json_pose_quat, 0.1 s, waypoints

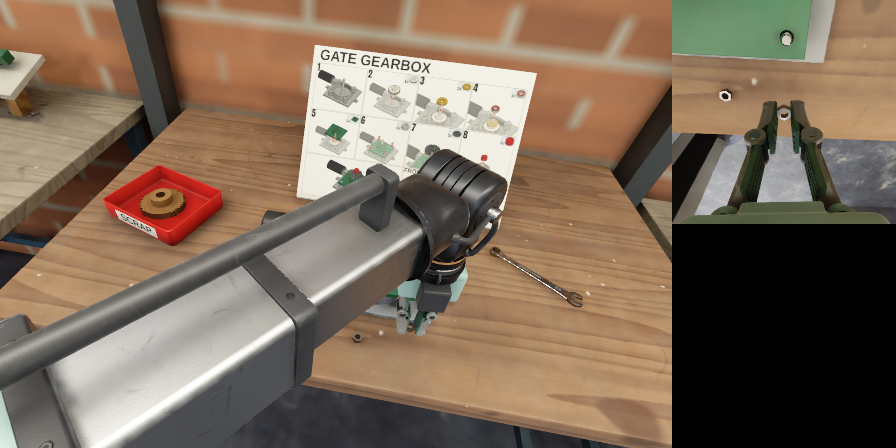R 699 -84 59, 0 0 -100, 59 -80 0, 12. Base. Camera 384 -172 512, 59 44 -68, 64 -76 6
{"arm": {"position": [0.699, -0.084, 0.059], "rotation": [0.001, 0.950, 0.312, 0.001], "gripper": 0.012}, "base": [0.000, 0.000, 0.000]}

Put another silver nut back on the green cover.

{"arm": {"position": [0.733, -0.062, 0.089], "rotation": [0.000, 0.646, 0.764, 0.001], "gripper": 0.000}}
